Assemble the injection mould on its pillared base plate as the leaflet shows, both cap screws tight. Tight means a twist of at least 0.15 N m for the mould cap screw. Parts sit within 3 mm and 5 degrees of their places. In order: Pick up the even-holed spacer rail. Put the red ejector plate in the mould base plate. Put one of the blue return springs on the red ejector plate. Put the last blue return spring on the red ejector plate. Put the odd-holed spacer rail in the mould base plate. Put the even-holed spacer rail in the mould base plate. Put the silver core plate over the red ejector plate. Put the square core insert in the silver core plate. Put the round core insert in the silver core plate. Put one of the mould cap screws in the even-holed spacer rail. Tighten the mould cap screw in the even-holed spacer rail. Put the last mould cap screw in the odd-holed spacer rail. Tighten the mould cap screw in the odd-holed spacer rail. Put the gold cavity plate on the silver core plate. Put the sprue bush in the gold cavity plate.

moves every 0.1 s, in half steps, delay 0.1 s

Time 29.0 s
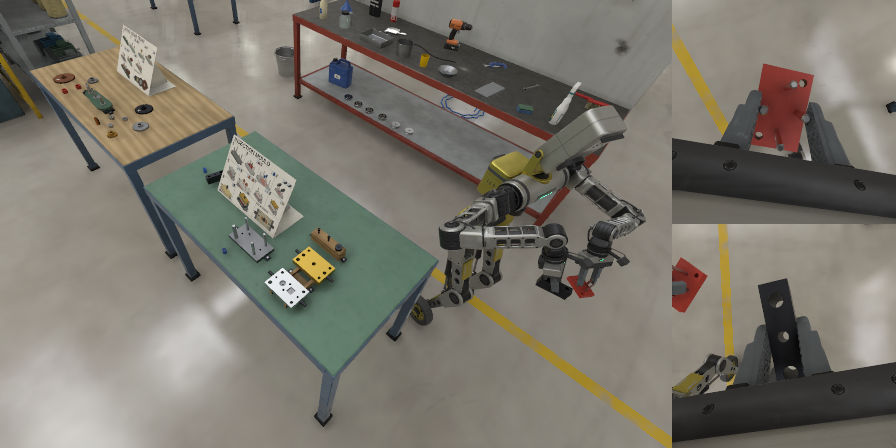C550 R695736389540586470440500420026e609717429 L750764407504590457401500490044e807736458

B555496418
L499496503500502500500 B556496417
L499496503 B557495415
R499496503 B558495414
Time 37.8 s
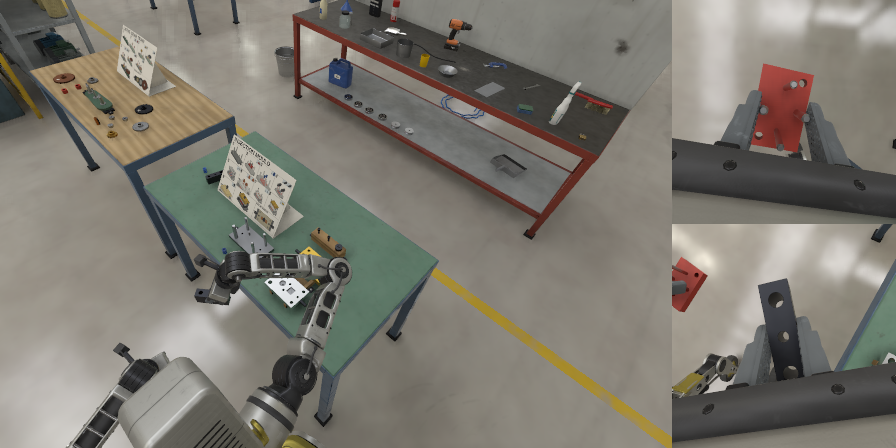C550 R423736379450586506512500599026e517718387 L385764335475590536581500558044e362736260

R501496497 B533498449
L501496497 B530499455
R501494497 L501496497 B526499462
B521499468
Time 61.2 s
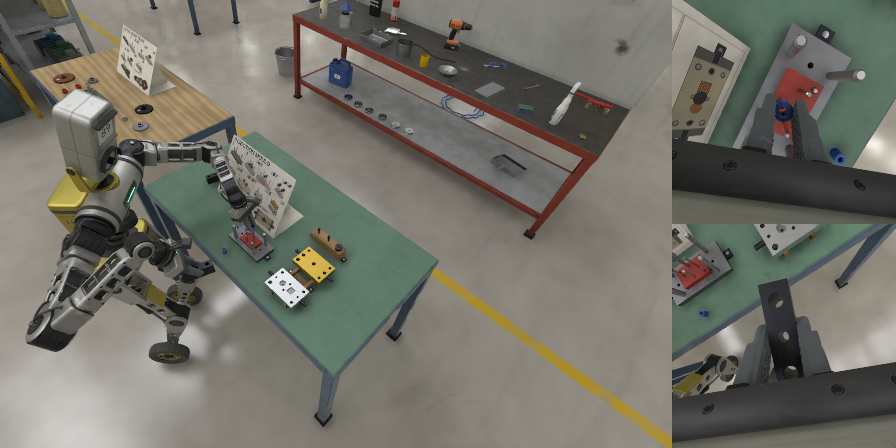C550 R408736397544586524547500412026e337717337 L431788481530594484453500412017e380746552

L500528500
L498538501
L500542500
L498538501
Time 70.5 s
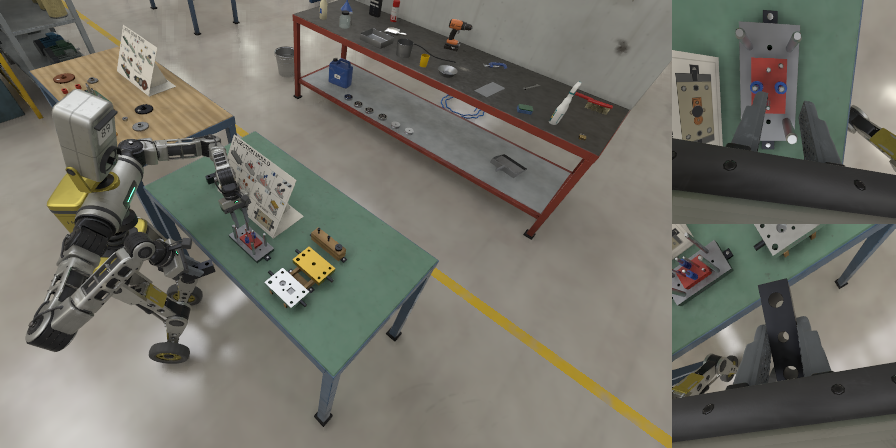C550 R408736397544586524547500412026e337717337 L422774478521594475423500437033e380739556

L442488581506442508508
L440492581504440509500
L440494581504442509507
L440494581503442510500
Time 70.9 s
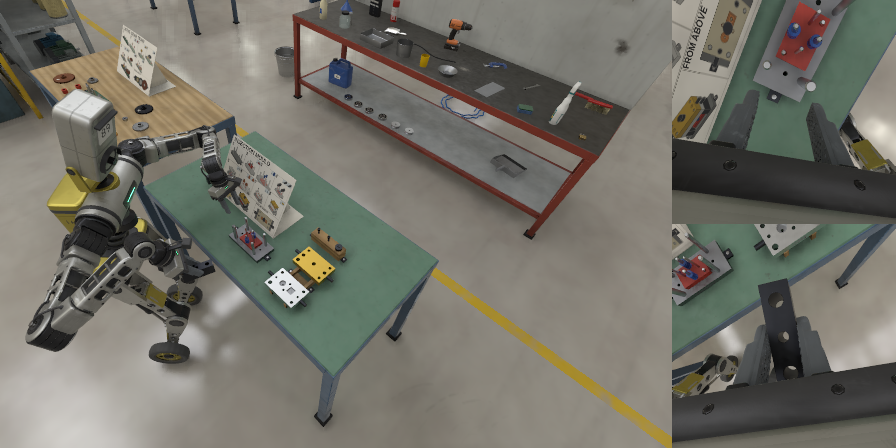C550 R408736397544586524547500412026e337717337 L410770495524596488455500411048e372737567

L439494580503442510508
L437494579503440510500e445486552
L437494579501440511508e438482551
L439494580498442510500
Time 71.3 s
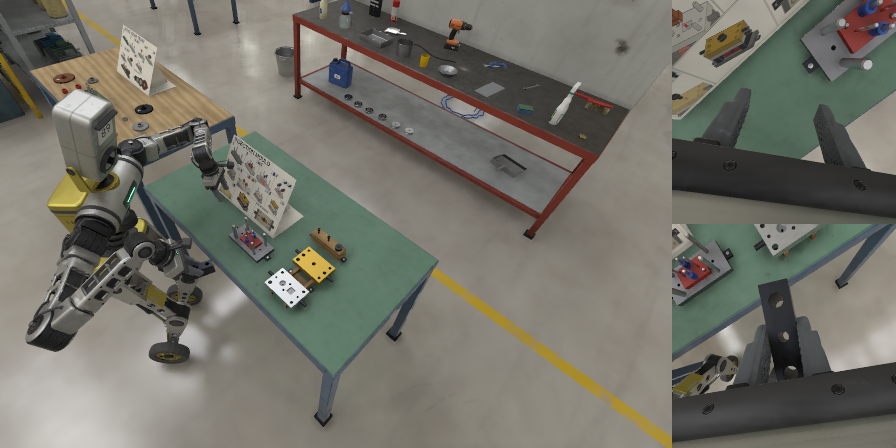C550 R408736397544586524547500412026e337718337 L395768514520598500502500400071e358733581

L439494580498442510507
L442494581498442510500
L446492581498442510508
L452492582496442509500
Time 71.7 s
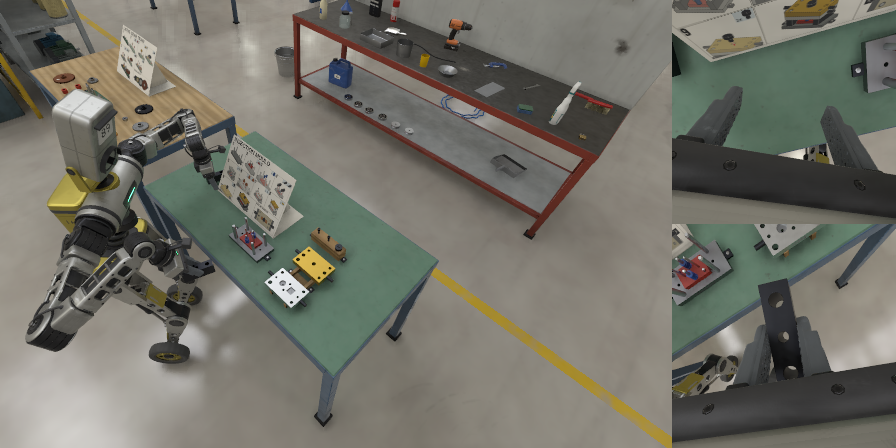C550 R408736397544586524547500412026e337717337 L384767529513599505539500408078e345731588

L456492582495442507507
L462492584495442507500
L465492587495442507507
L471492590494442505500
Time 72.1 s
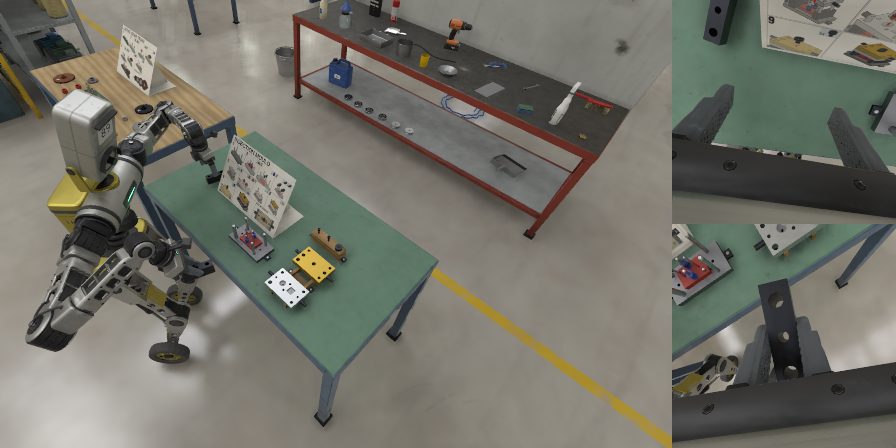C550 R408736397544586524547500412026e337717337 L375765547505600505574500433093e322727594

L476494590493442504507
L479500584493442504500
L485508577493442504500
L490526561492444502500e458494492
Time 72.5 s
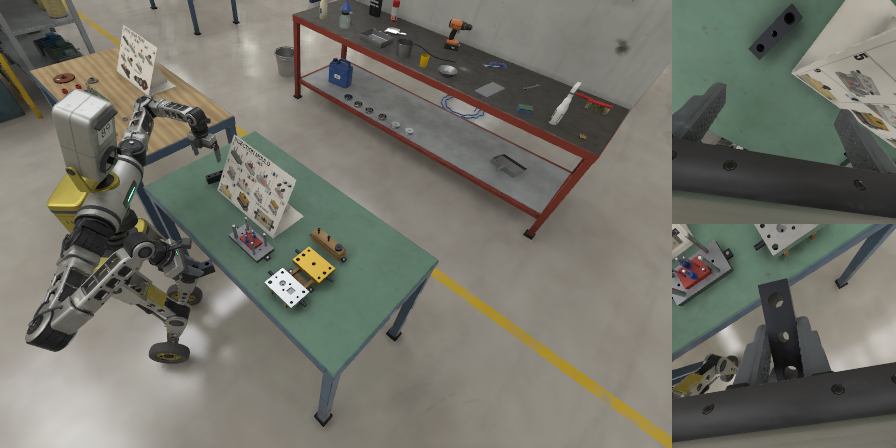C550 R408736397544586524547500412026e337717337 L369764566500600501596500471107e304722594

L491546545491444500500e467498492
L495566525493442499500
L498582510493442499500
L500592500492444497500
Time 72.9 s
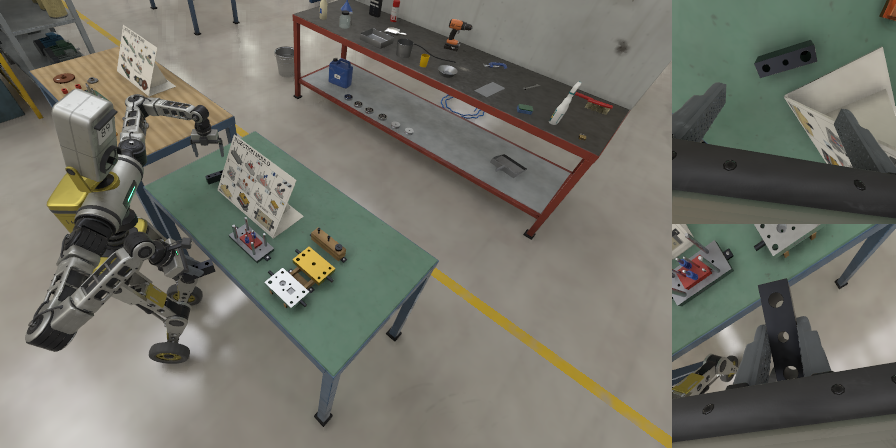C550 R408736397544586524547500412026e337717337 L368773576501600494599500514107e296721592

L502588499494446496500
L500572500496454496500
L500552500496468497500
L500528500497484499500
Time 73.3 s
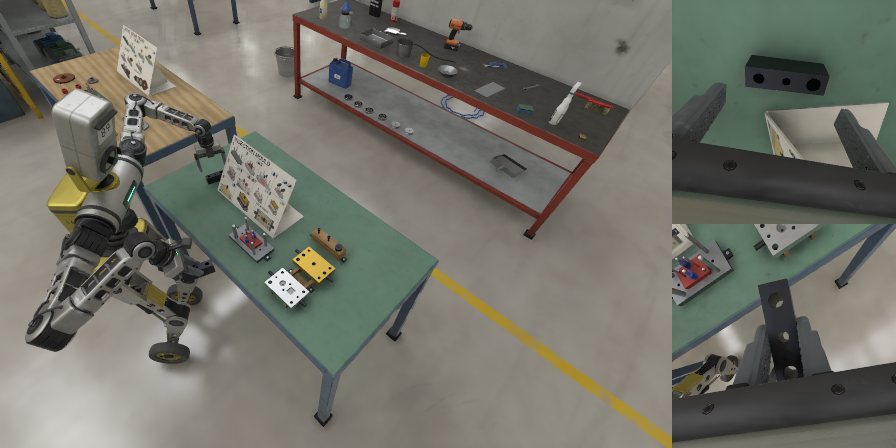C550 R408736397544586524547500412026e337717337 L368792576506599491586500550107e296719592

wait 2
L500498500500500500500
hold
L500502500
L499514503
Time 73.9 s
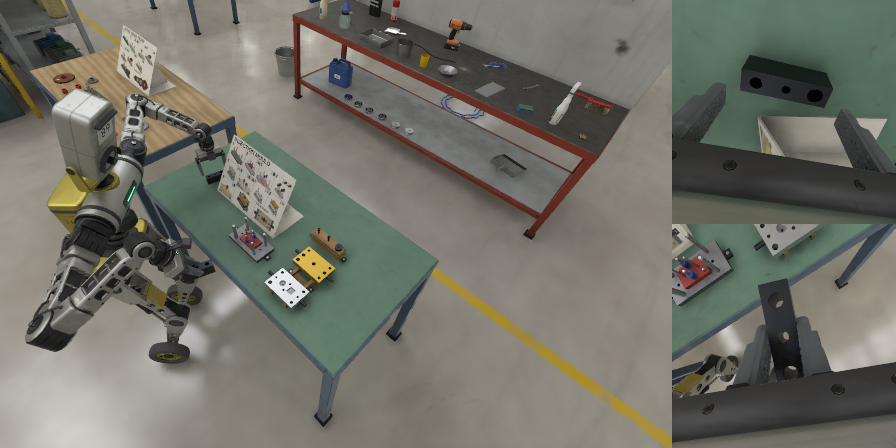C550 R408736397544586524547500412026e337717337 L368795576507599490582500557107e296719592

L497528504
L497538504
L498540501
L498536501
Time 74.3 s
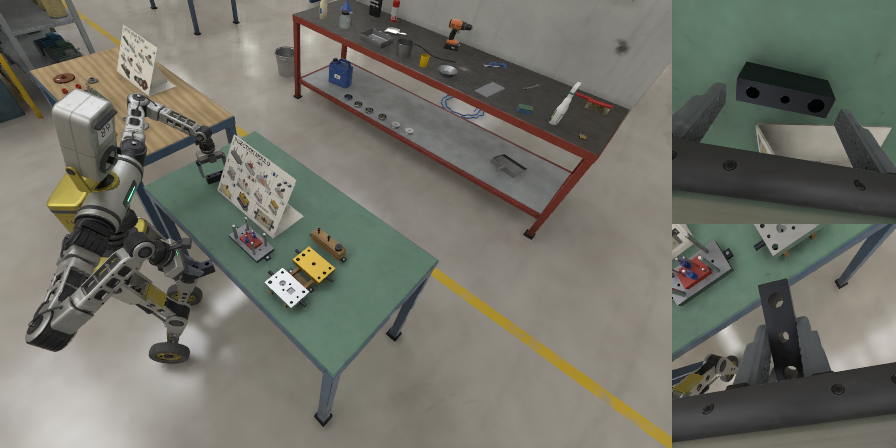C550 R408736397544586524547500412026e337717337 L368802576506599490582500557107e299720593

L500528500
L500516500
hold
hold
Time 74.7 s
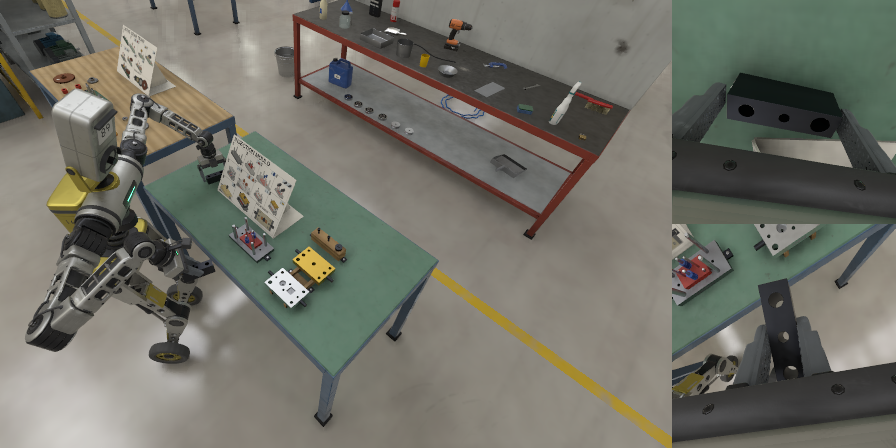C550 R408736397544586524547500412026e337717337 L368807576506599490582500557107e300721593

L498498501499500498477
hold
hold
L500500500
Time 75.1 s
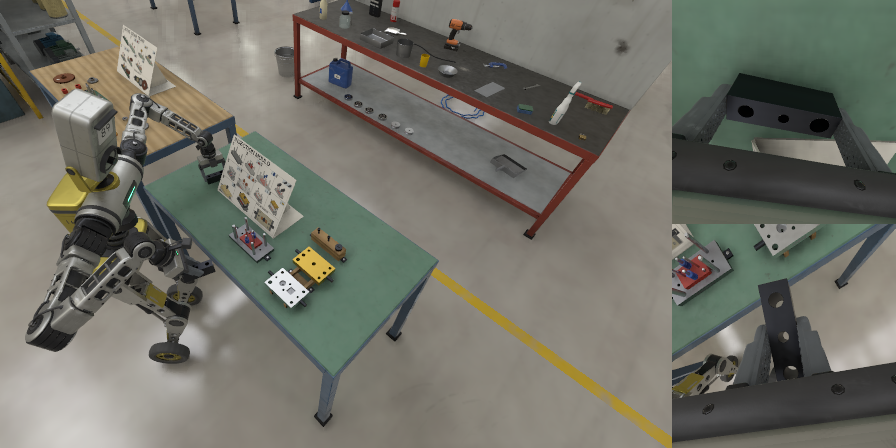C550 R408736397544586524547500412026e337717337 L368806576507599490582500557096e300720593

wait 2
L500474500500500500500
L500448500e475498495
L503422501
L500408500
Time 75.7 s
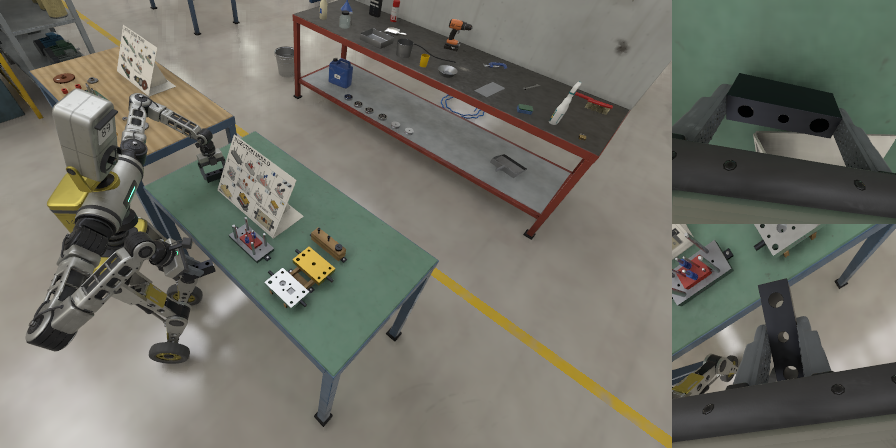C550 R409736397544587523547500412026e337717337 L368802576507599490582500557096e298720592

L499404498
L502408495502504499500
L504418476500518500500
L504432455500536500500
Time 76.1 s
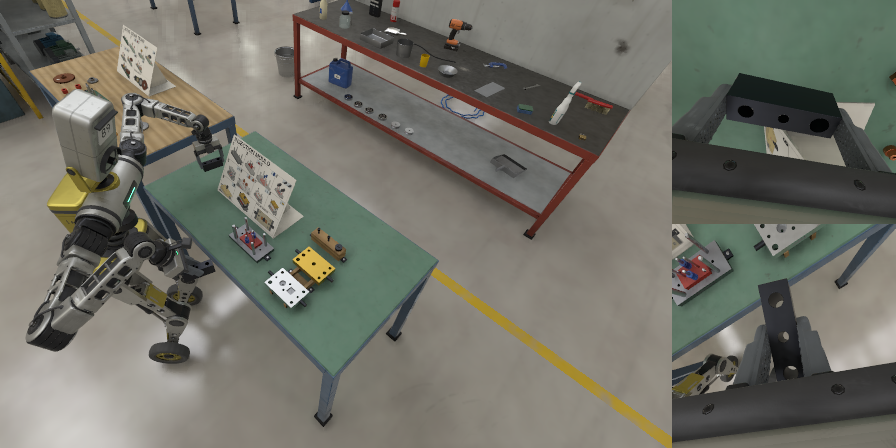C550 R408736397544586523547500411026e337717337 L368783576507599490583500556096e293719591

L505458439500548500500
L507482429499556498500
L509496428499558498500
L512500429500558500500
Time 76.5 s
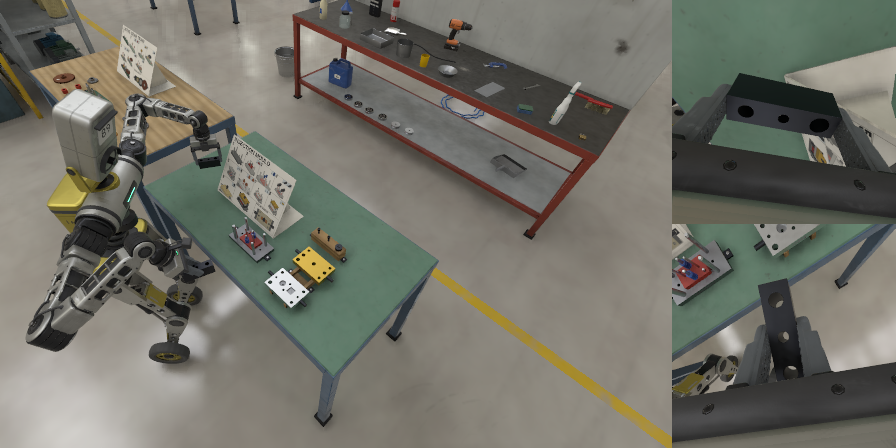C550 R408736397544586523547500412026e337717337 L369773564503599489597500526096e298721592

L514500430500558500500
L518500433498558501500
L522500433498558501500
L526502436500558500500
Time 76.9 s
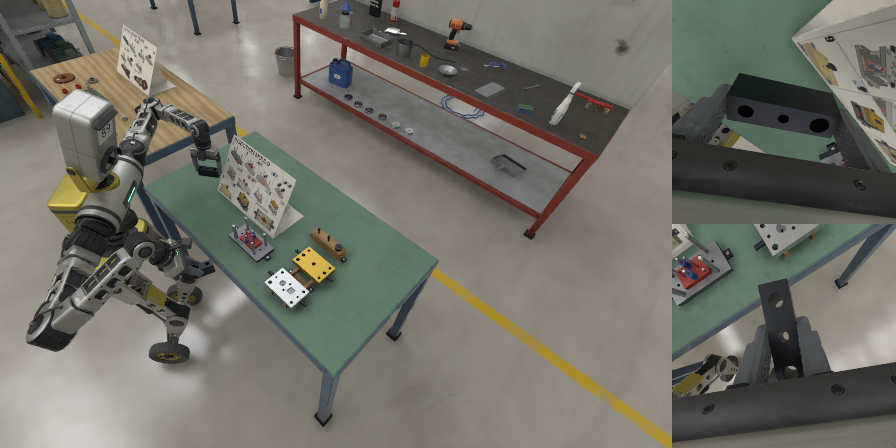C550 R408736397544586523547500411026e337717337 L373774547497599488597500477096e318727595

L529502436499558498500e591524490
L532500439499558498500e590520484
L536500442500558500500e597516474
L538502443500558500500
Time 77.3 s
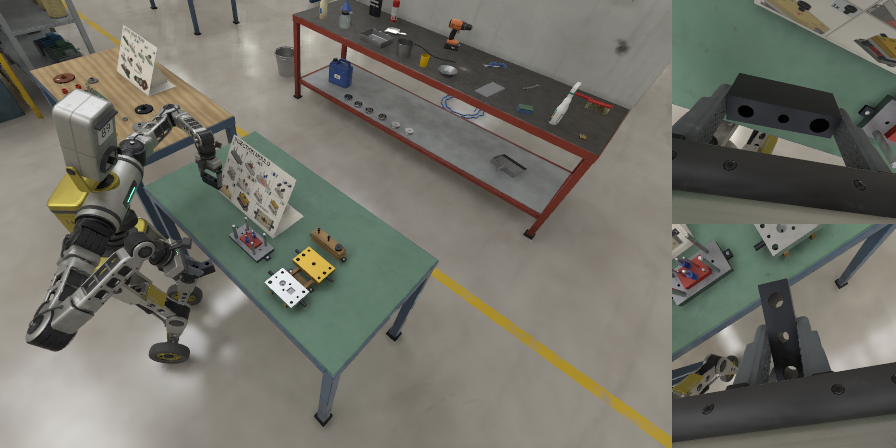C550 R408736397544586523547500412026e337718337 L379775534493599491578500438096e338732591

L543500443499558498500
L543500443497558499500
L544500445500558500500
L545500446500558500500
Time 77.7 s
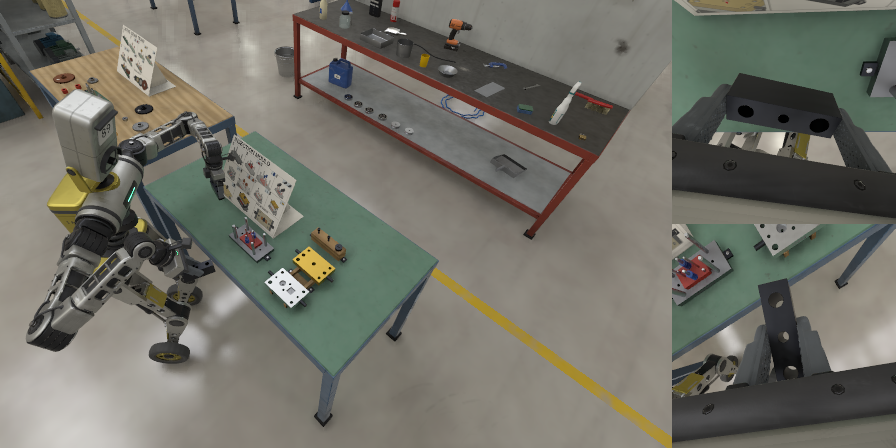C550 R408736397544586523547500411026e337718337 L387776523489599494549500413096e352735584

L544500445500558500500
L544500445499558498500e563488446
L546500444499558498500e559478444
L546498445499558498500e554484442
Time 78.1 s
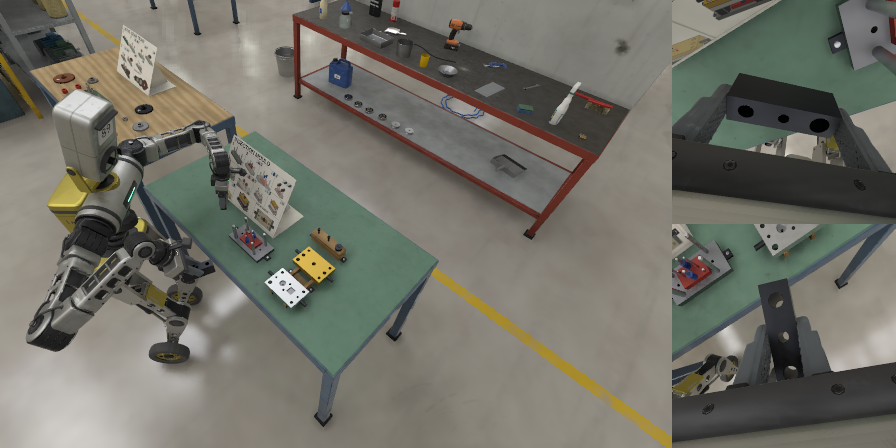C550 R408736397544586523547500411026e337717337 L397777511487599499507500400096e367735573

L546500445500558500500e550478439
L546500445500558500500e546474436
L546500445499558498500e541484435
L543500447499556498500e534494438
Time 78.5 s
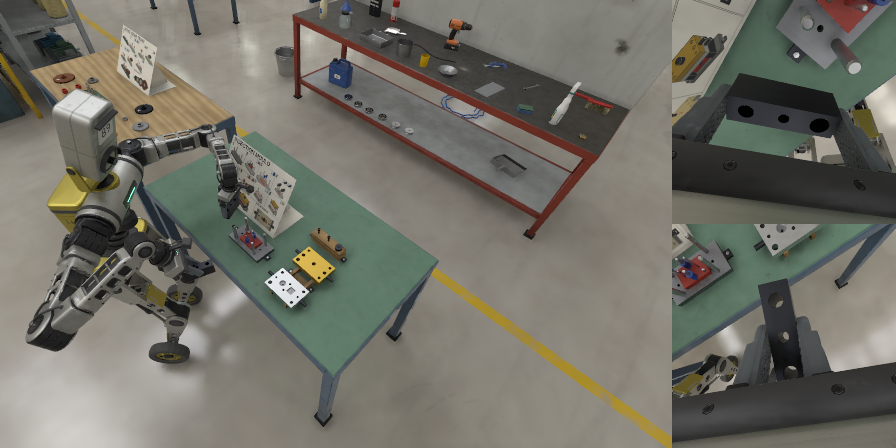C550 R408736397544587523547500411026e337717337 L408779497488599505459500409096e381731556

L536498455499546498500e528494444
L528498466500536500500e519496457
L513496482500520500500e509498478
Le502500495
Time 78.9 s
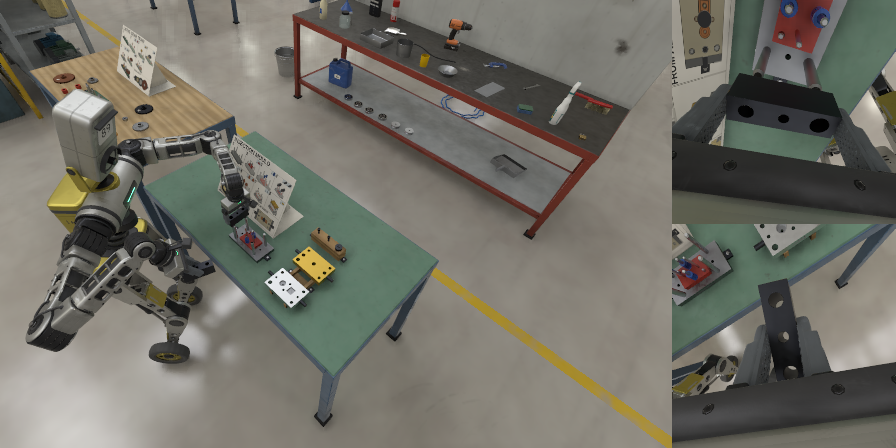C550 R408736397544586524547500412026e337717337 L416779489490599508433500426096e385730546

hold
L500496500
L500496500
L500496500
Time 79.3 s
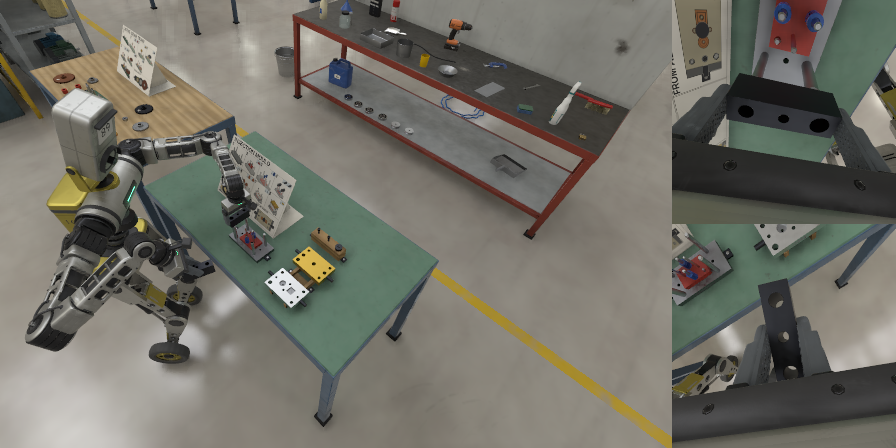C550 R408736397544586524547500412026e337717337 L416779489491599508432500426096e385730546

L500504500
L502512499500502500500
L500516500
L500518500
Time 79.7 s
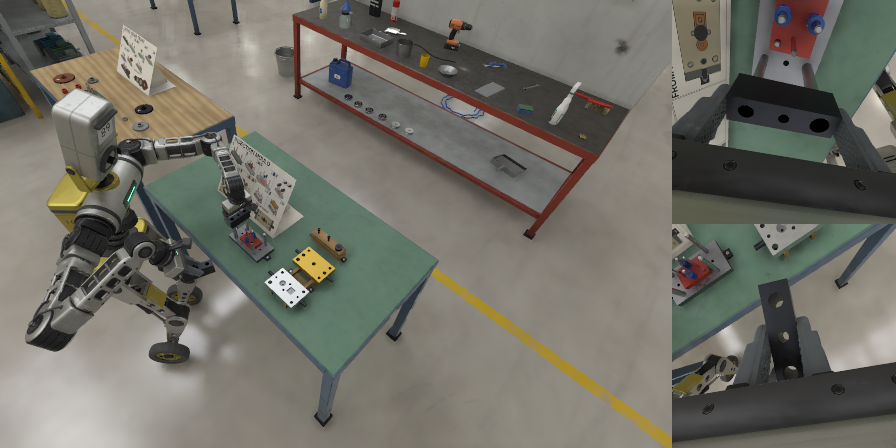C550 R408736397544586524547500412026e337717337 L416782488491599508432500427096e385732546

L500532500
L500546500499500498500
L500552500
L502550499
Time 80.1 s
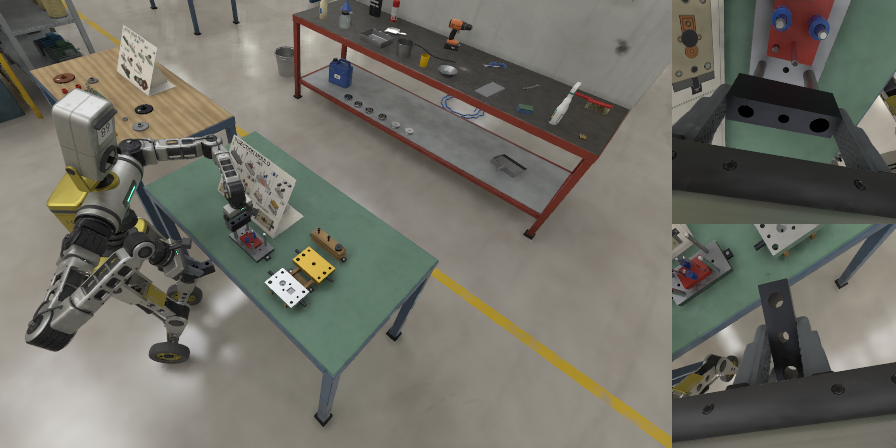C550 R408736397544586524547500412026e337717337 L416788489491599509432500427096e385735546

L502548499
L502542499
L502530499
L502514499
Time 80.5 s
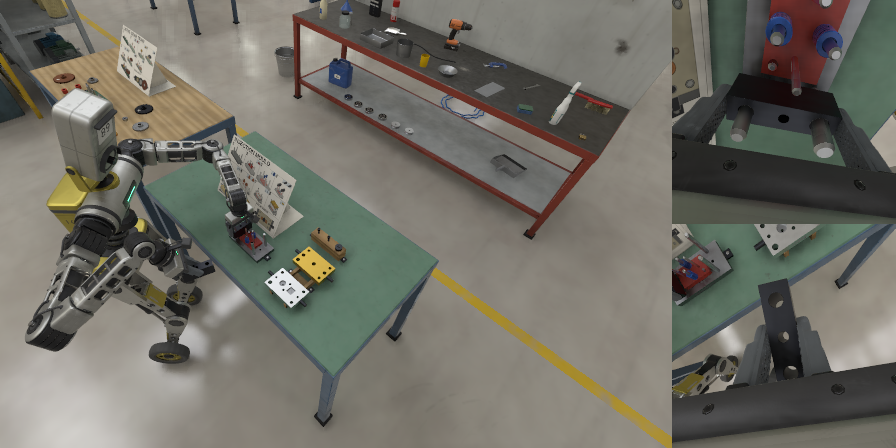C550 R408736397544586524547500412026e337717337 L416800489491599508432500427096e384740546

L502502499
hold
hold
L500496500
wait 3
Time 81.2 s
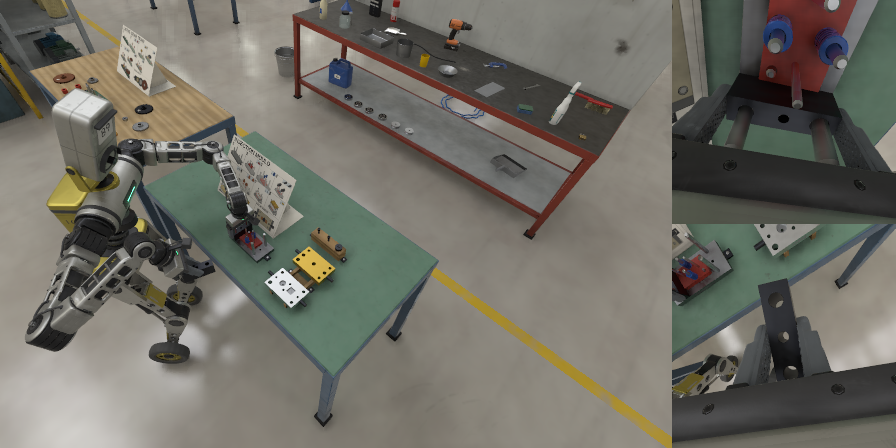C550 R408736397544586524547500412026e337717337 L416802489491599508432500427096e384741546

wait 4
L500500500500500500512
hold
hold
L498500501
hold
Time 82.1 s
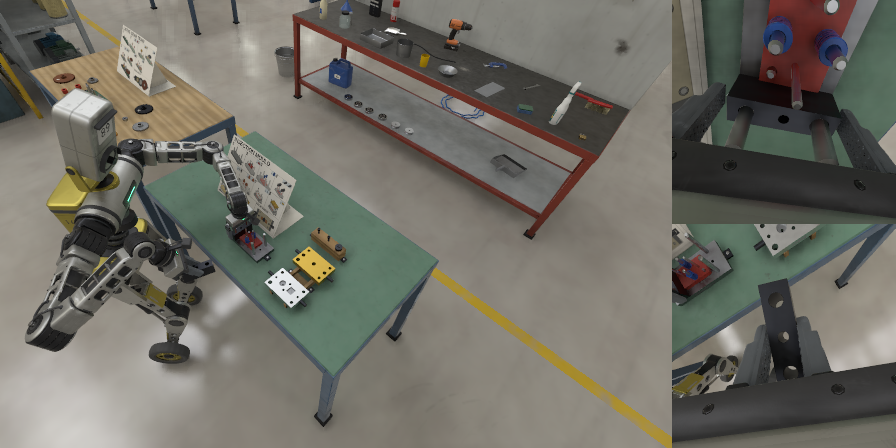C550 R408736397544586524547500412026e337717337 L416802488491599508432500427108e384741546

hold
R499498503 L498496501
R508508521500498500500 L500476500
R516520541500494500500 L500452500
R525532563500490500500 L501430502
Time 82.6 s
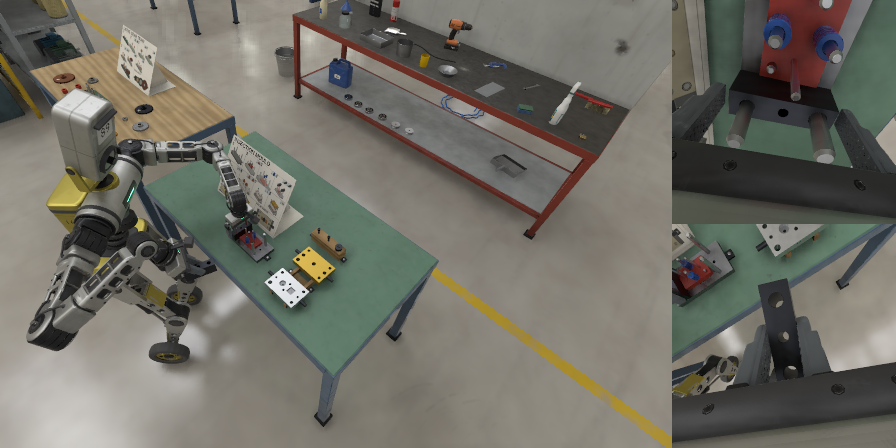C550 R410738400544587524548500412026e338717337 L416798488491599508432500427108e384740546

R531540576500490500500 L499416503
R534544581500490500500 L496410506499498498500
R534544581500488500500 L492416515499496498495
R532544582499488498500e568478542 L479428539496490496500e480450550
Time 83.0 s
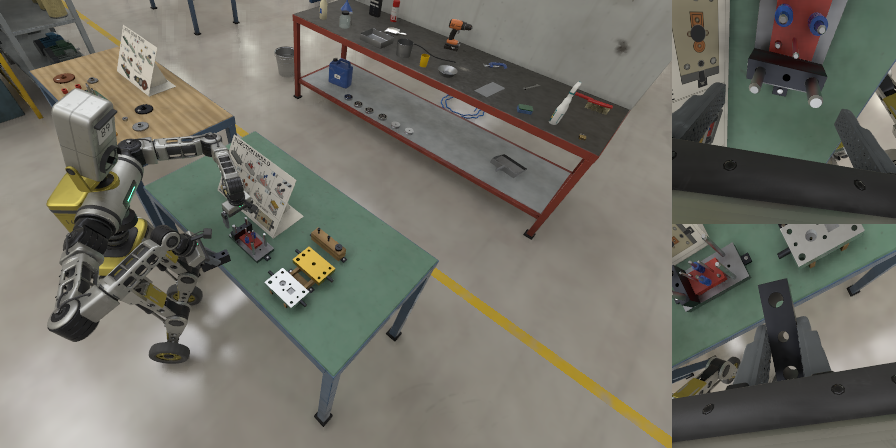C550 R418749418541587528555500417026e354712344 L415779490492599508433501426103e384730548

R533544584501490497500 L466442562492482493494e460452581
R533540584502490499500 L455460581490476489500e443478596
R534542581500488500500 L452474587492474488495e430496598
R536544580500488500500 L452480591492474488500e418498595
